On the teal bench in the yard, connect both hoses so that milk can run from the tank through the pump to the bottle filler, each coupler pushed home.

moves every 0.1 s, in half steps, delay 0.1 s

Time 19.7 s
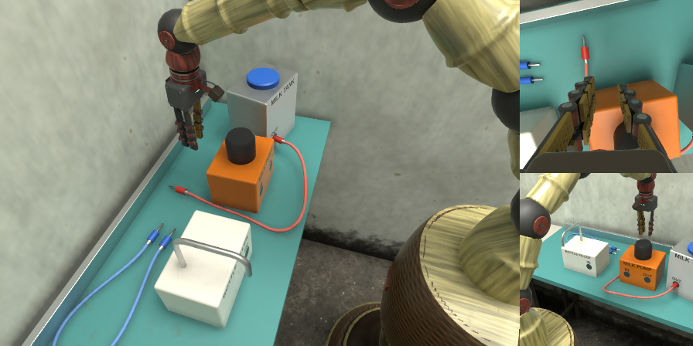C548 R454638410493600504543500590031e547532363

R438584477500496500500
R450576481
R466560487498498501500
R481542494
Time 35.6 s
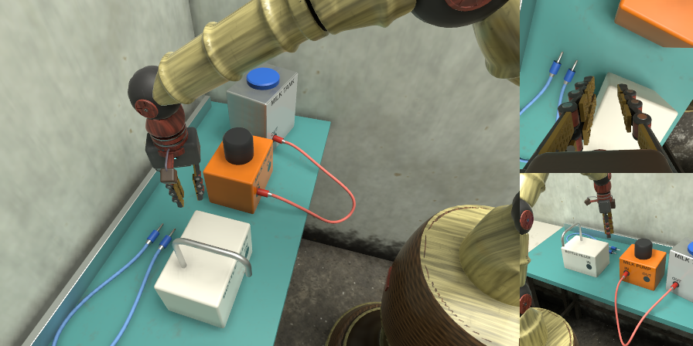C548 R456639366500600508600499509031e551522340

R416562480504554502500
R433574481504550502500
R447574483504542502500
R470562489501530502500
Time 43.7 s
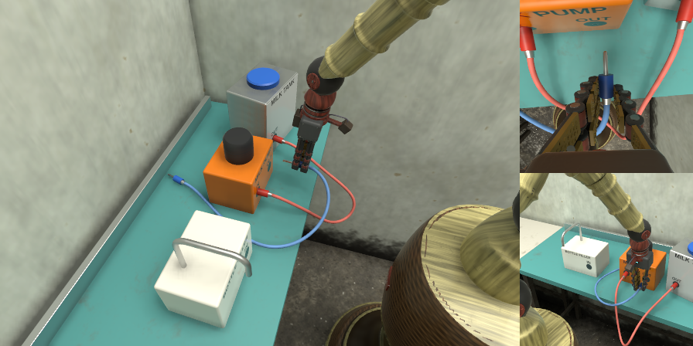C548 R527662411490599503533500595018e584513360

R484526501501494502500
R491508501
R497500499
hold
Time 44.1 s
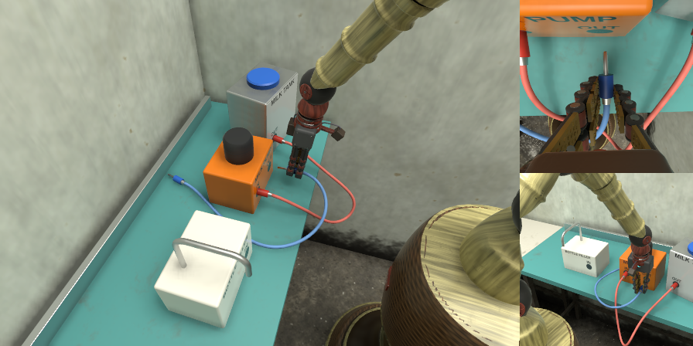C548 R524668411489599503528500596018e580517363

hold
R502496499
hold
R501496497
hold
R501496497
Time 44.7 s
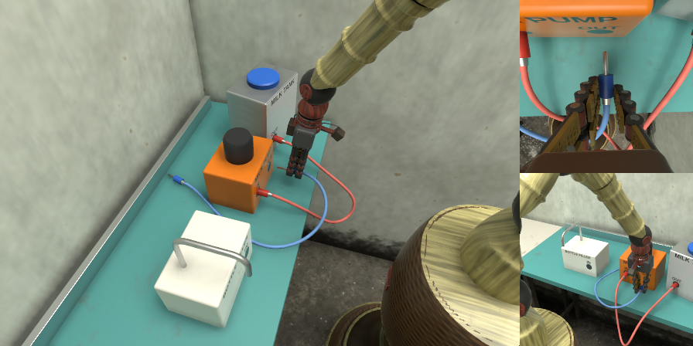C548 R524668411489599503529500596018e579517363

hold
hold
R498496497
R494496495500502500500
R489496495
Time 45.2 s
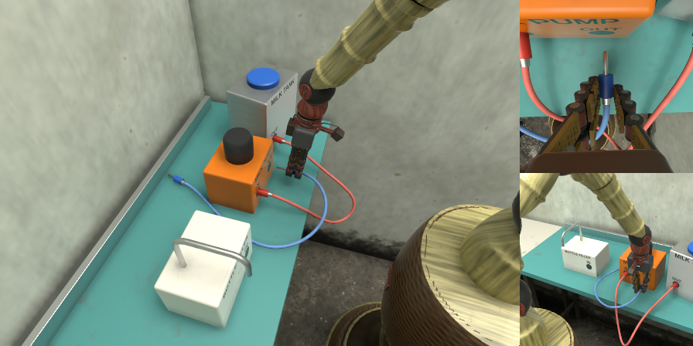C548 R524668411489599503529500596018e579517363

R485496496500502500500
R480496499500502500500
R478496503500502500500
R482496505
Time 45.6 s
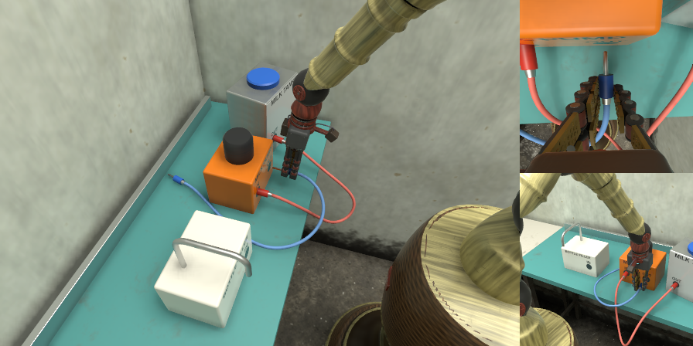C548 R520668411489599503530500595018e577518363

R486496505
R490496502
R491496501
hold
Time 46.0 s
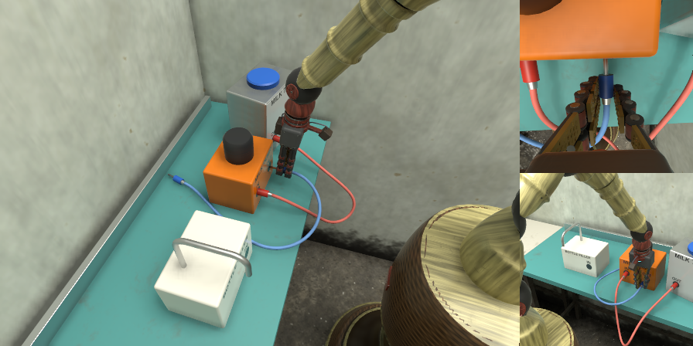C548 R517668412490599503531500595018e575519364

hold
hold
R467496508501500504500
R438496519502500506500
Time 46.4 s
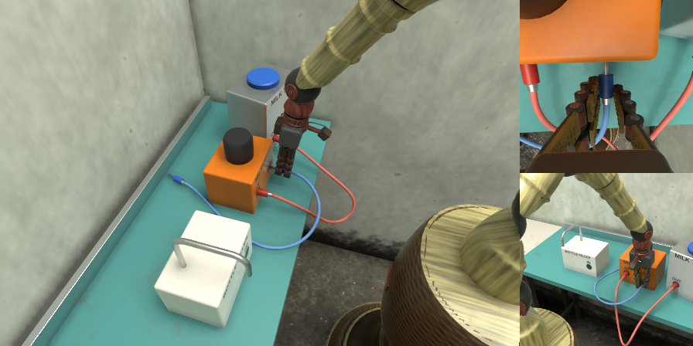C548 R516668412489599503531500595018e575519364

R444496517
hold
hold
hold
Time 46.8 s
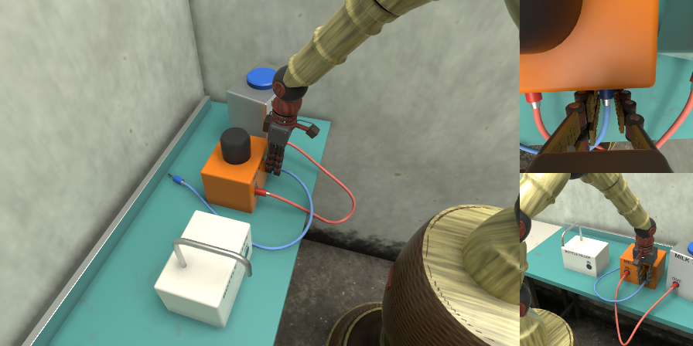C548 R509668415489599503531500595018e570522366

hold
R490494500
hold
hold
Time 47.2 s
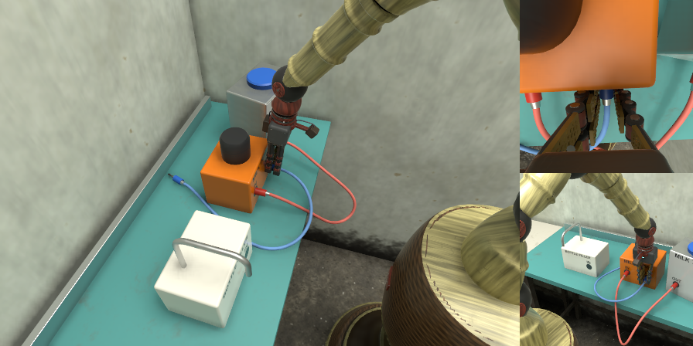C548 R509668415489599503531500595018e570522366

hold
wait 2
R494494499501500504500
R499496498498500501500
R505496497
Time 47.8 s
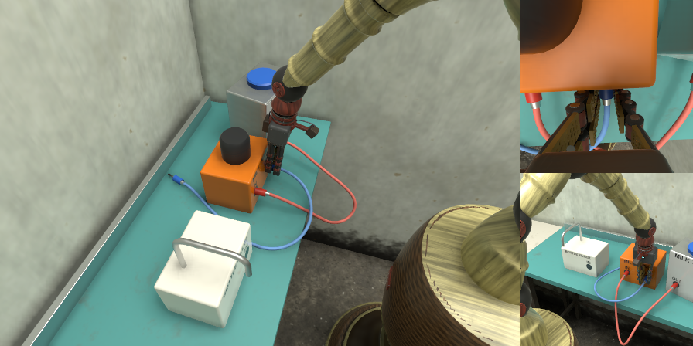C548 R509668415489599503531500595018e571522366

R509496496
hold
hold
R505496497
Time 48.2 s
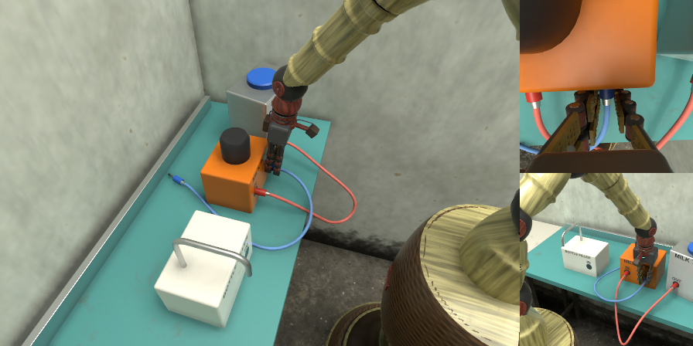C548 R509668415489599503531501595018e571522366

R501496497500500500517
hold
hold
hold
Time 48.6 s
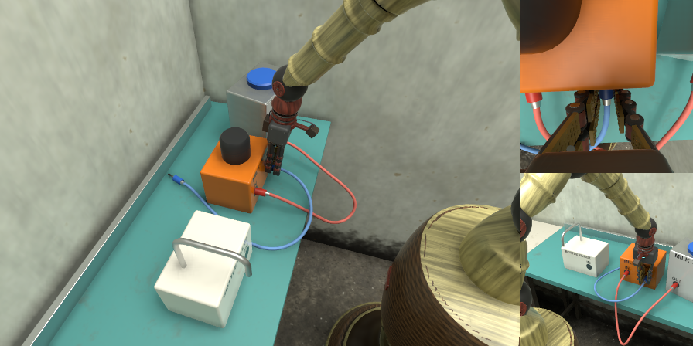C548 R509668415489599503531501595019e571522366

hold
hold
hold
hold
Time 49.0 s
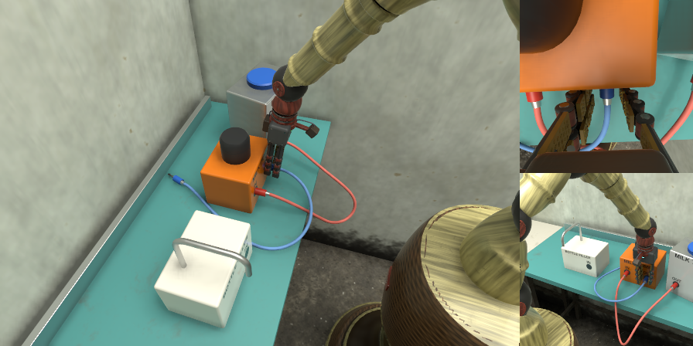C548 R509668415489599503531501595035e571522366

R505476497
R509452496
R514420493502502499500
R519402485500506500496
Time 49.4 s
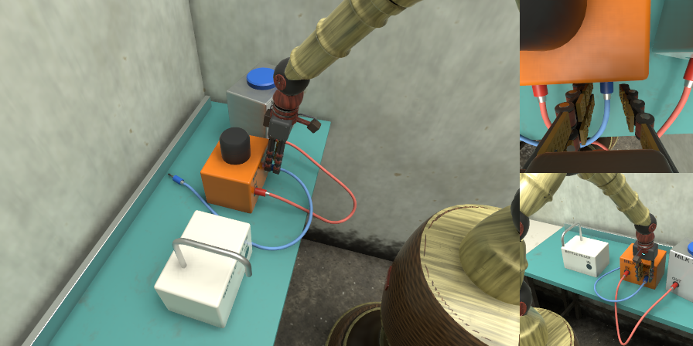C548 R510662414489599503531501595035e573519365

R512384479500510500500
R503380473499512498500
R477382477499512498500
R451390485499512498500
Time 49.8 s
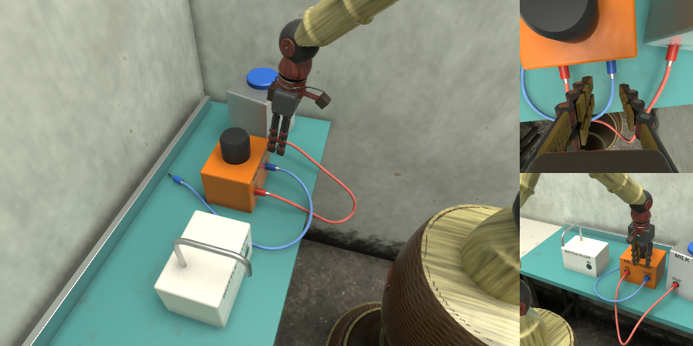C548 R511638410489599504537500593035e584509354

R423404495499510498500
R405418500500508500500
R391442505498508501500
R381466507498508501500
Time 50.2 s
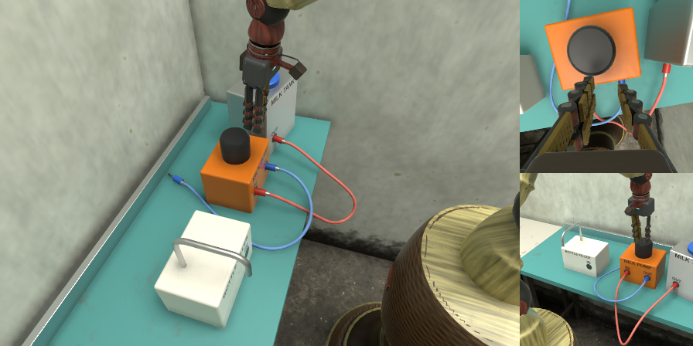C548 R494620409490599505544500590031e582507351

R379500511498508501500
R379526511501508502500
R388550510501510502500
R395564510501510502500
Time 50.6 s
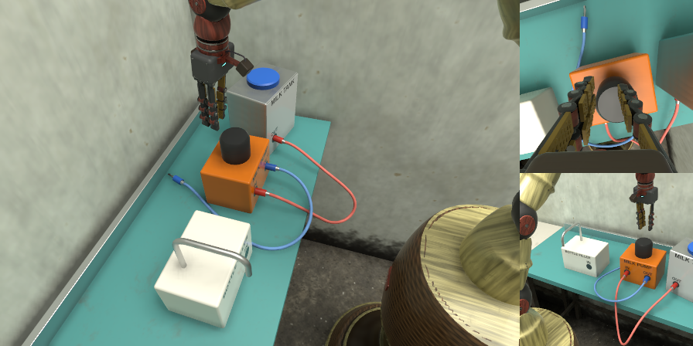C548 R469621412491599505549500587031e564516358

R403578511499508503500
R408584511501508504500
R412590510501508504500
R416594509502508503500
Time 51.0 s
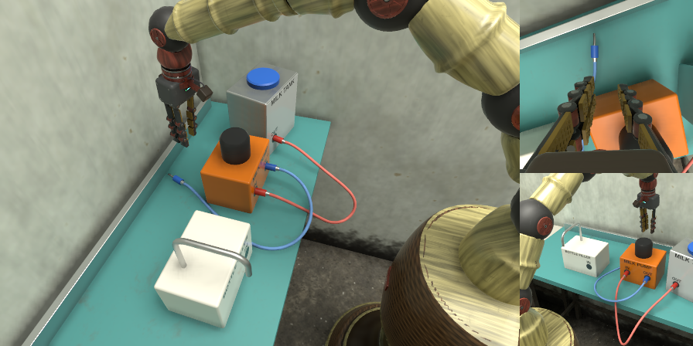C548 R448637414491599506555500583031e546533364

R426594510501508502500
R437586507501506502500
R459568504501504504500
R477548502501504504500
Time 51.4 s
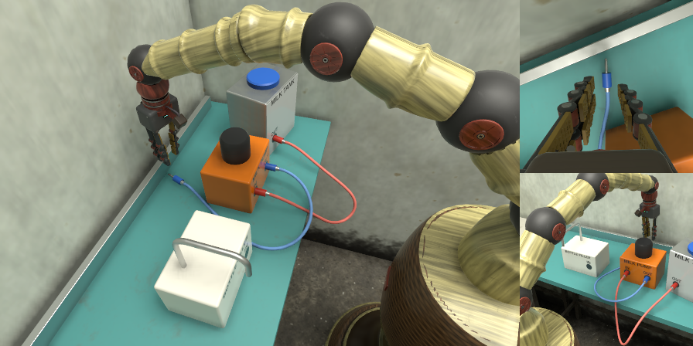C548 R433656416492600506559499580031e531554368

R492522503
hold
hold
hold
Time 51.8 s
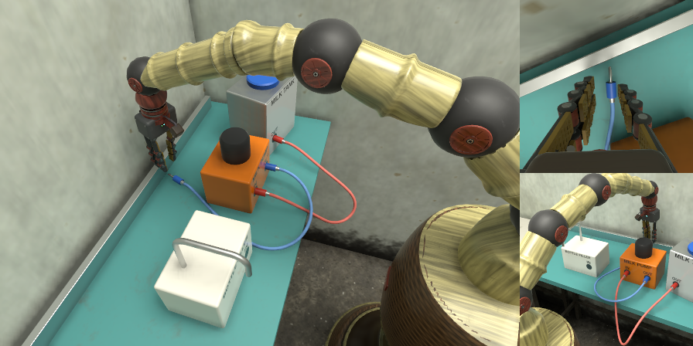C548 R431661416491599507561500580031e528559368

hold
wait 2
R504498499
hold
hold
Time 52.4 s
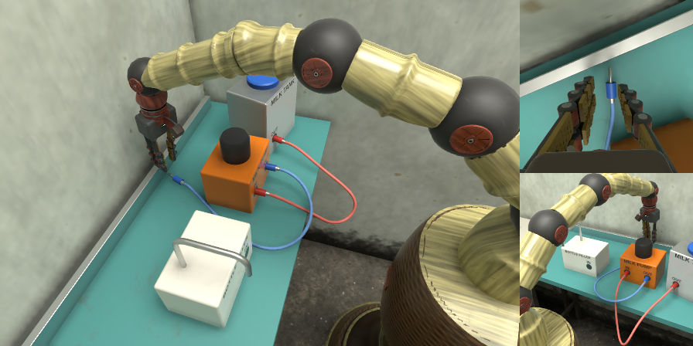C548 R431661416491599507561500580031e528559369

hold
R509504499500498500500
R517514496499498498500
R527528493498498497500
R529540492498498497500
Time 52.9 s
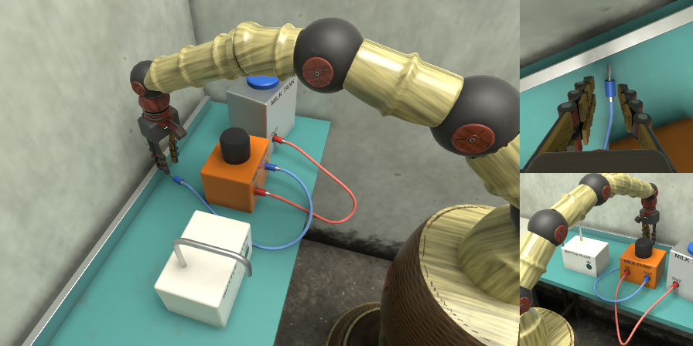C548 R432664416492599506560500580031e529559369

R527548493498496497500
R520550494498496497500
R512546496
R508538497
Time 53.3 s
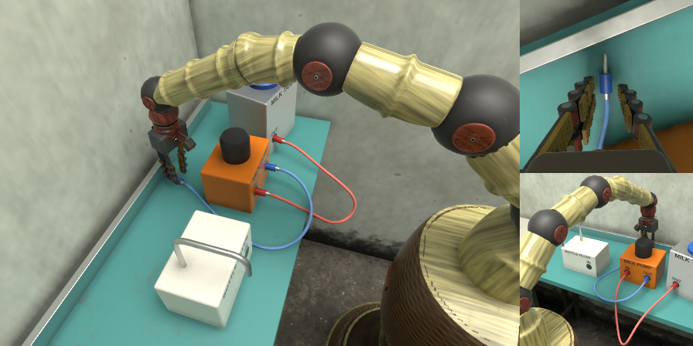C548 R437674414494600504558500582031e528561369

R506526498
R504516499
R503508501
R503500501
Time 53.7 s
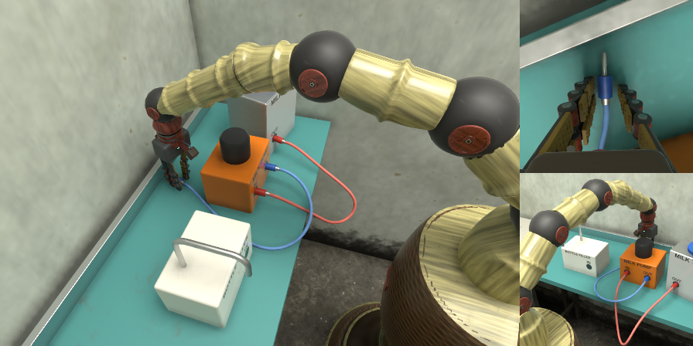C548 R437680414494600504558500582031e528564370

hold
R503498501500500500469
hold
hold
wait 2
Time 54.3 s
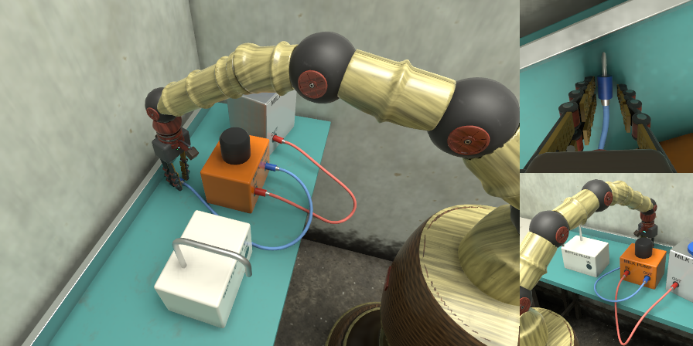C548 R437680414494600504558500582027e527565370

hold
hold
hold
hold
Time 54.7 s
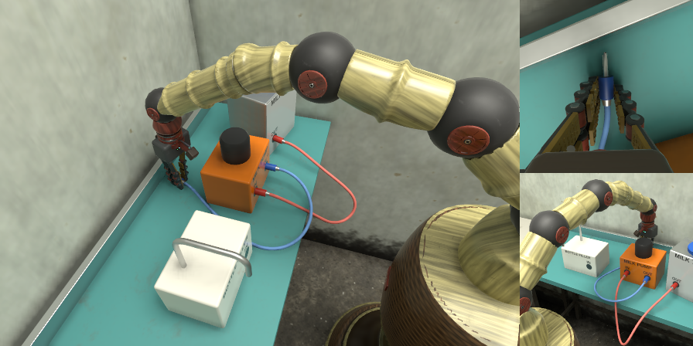C548 R437681414494600504558500582019e527565370

hold
R503480498
R501462494
R496440481500498500500
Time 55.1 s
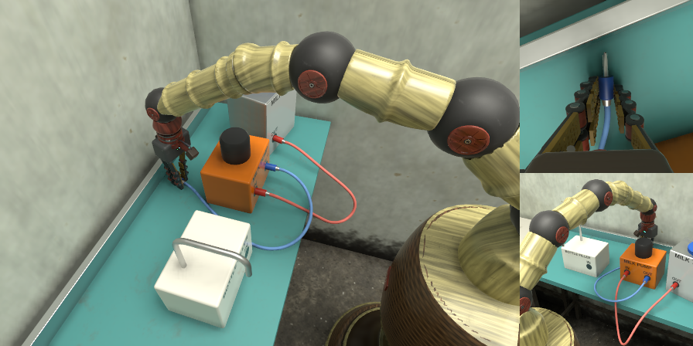C548 R437680414494600504558500582018e528564370

R492430464500496500500
R490430444500494500500
R494440424499494498500
R507450415499494498500
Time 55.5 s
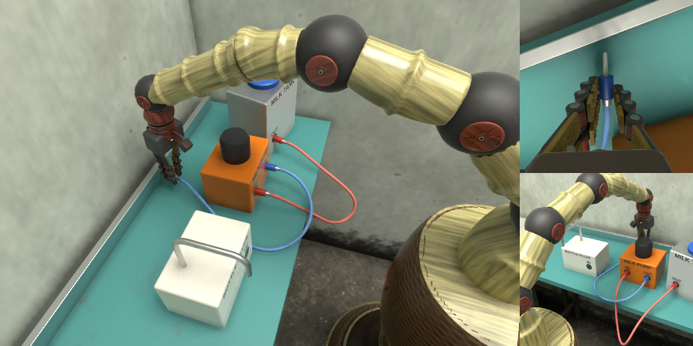C548 R436667407494600504556500583018e529556365

R524458412500492500500
R547464421500492500500
R567470432499492498500
R582476446497494499500
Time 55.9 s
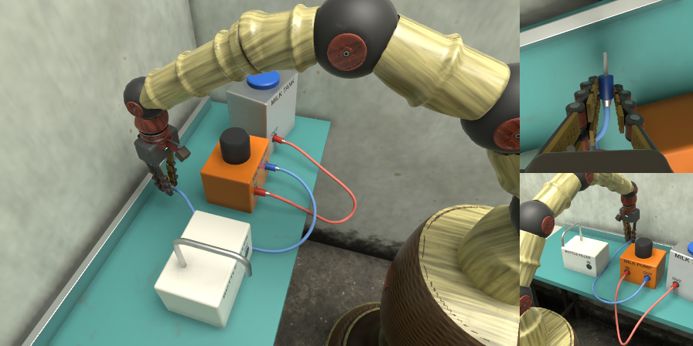C548 R439659389493600505551499586018e535543355

R588478458497496499500
R594480467499496498500
R596484470
R597486474499496498500
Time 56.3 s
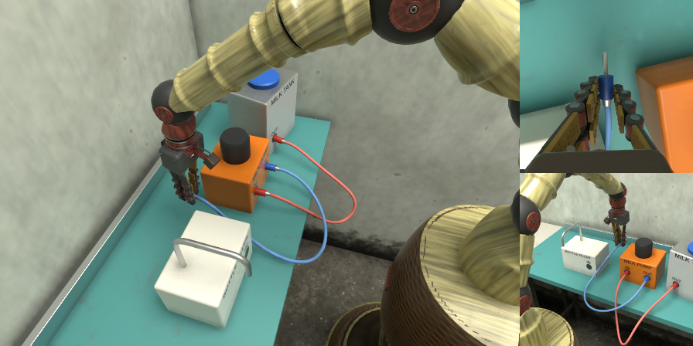C548 R457655379493600504548500588018e547529349

R598486476499496498500
R599488478499496498500
R599492478499496498500
R598494476499496498500
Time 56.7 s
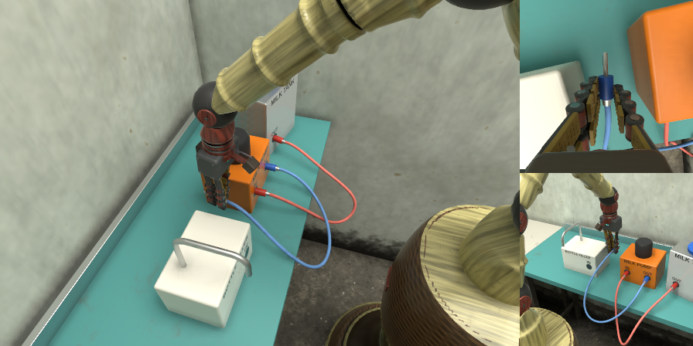C548 R477653374492600504545500589018e561518345

R597496474499496498500
R596498470501496497500
R595502466501496497500
R590508457499494498500
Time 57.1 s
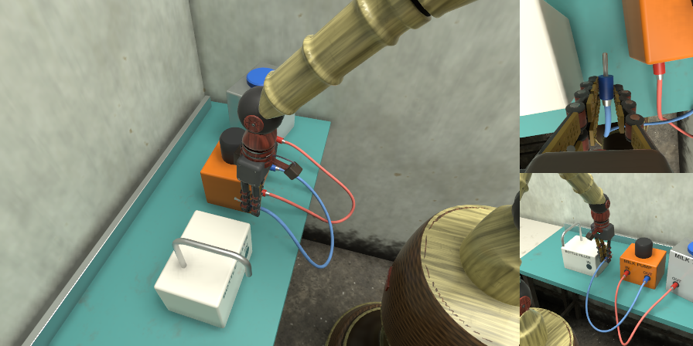C548 R497652368493600503543500590018e575511340

R583516447499492498500
R569524438499492498500
R555530428499490498500
R531536422499490498500
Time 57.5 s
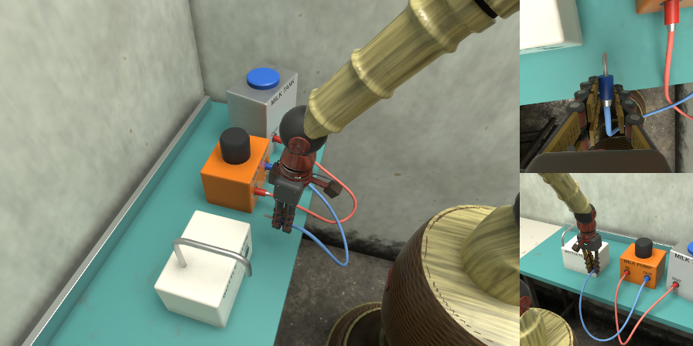C548 R514656357493600503538500593018e585508335

R512540423499490498500
R490538436497490499500
R474530455497492499500
R470520477
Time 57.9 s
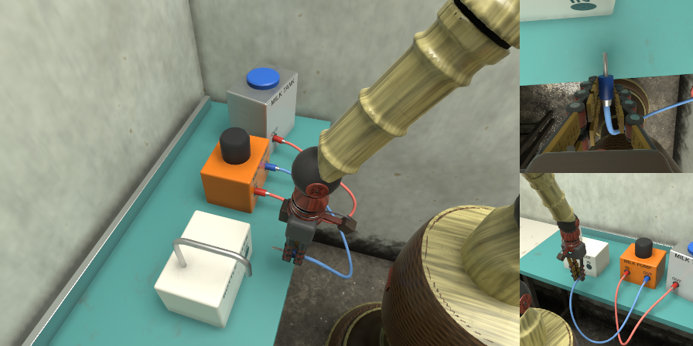C548 R517664341494600503531499595018e582510331

R474510494498498501500
R487502502
R497496502
hold
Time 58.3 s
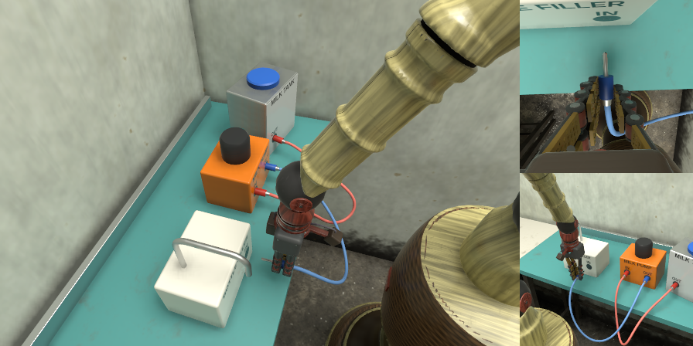C548 R512668338494600502529500596018e576513330

hold
hold
R498498504
R492496506
